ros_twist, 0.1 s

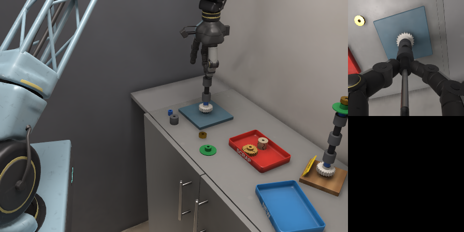R 620 605 990, 1 1 -100, 0 100 1, 12, tips 0 -20 176, 30 95 176, 0 15 178, -30 105 172. Camera 276 -498 1514, 17 83 -53, 98 -20 1

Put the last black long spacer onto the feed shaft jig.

twist: {linear: {x: 0.000, y: 0.000, z: 0.000}, angular: {x: 0.00, y: 0.00, z: 0.00}}
gripper: {position: 0.000}
thumb: {thumb_x: 0.000, thumb_y: -0.019, thumb_z: 0.002}
index: {index_x: 0.000, index_y: -0.010, index_z: 0.000}
middle: {middle_x: 0.000, middle_y: 0.031, middle_z: 0.018}
ring: {ring_x: 0.000, ring_y: -0.019, ring_z: 0.016}
